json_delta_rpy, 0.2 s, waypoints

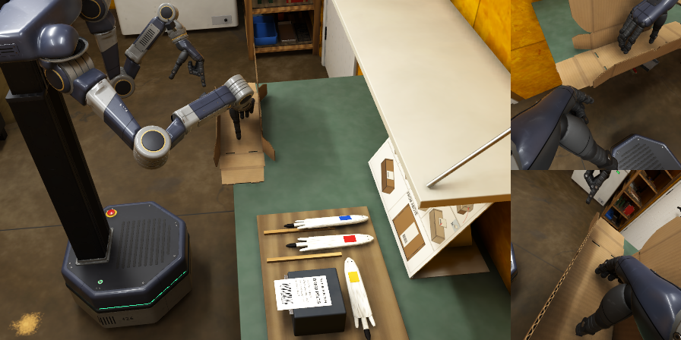R 510 -84 863, 0 0 -100, 7 100 0, 91, tips 15 -6 125, 21 100 125, 4 100 126, -12 101 121, -28 99 105. L 350 161 898, -31 -44 -84, -95 16 26, 71, tips 16 12 123, 15 -104 124, 6 -43 74, -10 -40 66, -21 -39 60. Base. Camera 494 -1429 1870, 3 74 -67, 99 -9 -5

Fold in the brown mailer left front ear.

{"right": {"position": {"x": 10.4, "y": -33.7, "z": -1.4}, "rotation": {"roll": 0.0, "pitch": -3.5, "yaw": 0.4}, "grip": 0.96, "thumb": {"thumb_x": 0.1, "thumb_y": -0.1, "thumb_z": 0.0}, "index": {"index_x": 0.1, "index_y": 0.6, "index_z": 0.0}, "middle": {"middle_x": 0.0, "middle_y": 0.2, "middle_z": 0.0}, "ring": {"ring_x": 0.0, "ring_y": 0.1, "ring_z": 0.0}, "little": {"little_x": -0.2, "little_y": 1.5, "little_z": -0.3}}, "left": {"position": {"x": -0.1, "y": -0.6, "z": 0.1}, "grip": 0.75, "thumb": {"thumb_x": -0.1, "thumb_y": 0.2, "thumb_z": 0.3}, "index": {"index_x": 0.4, "index_y": -1.9, "index_z": -0.3}, "middle": {"middle_x": 0.4, "middle_y": 0.3, "middle_z": 0.0}, "ring": {"ring_x": -0.2, "ring_y": -0.2, "ring_z": 0.0}, "little": {"little_x": 0.2, "little_y": 0.0, "little_z": 0.0}}, "base": {"forward": 0.1, "left": 0.0, "turn_left": 0.0}}
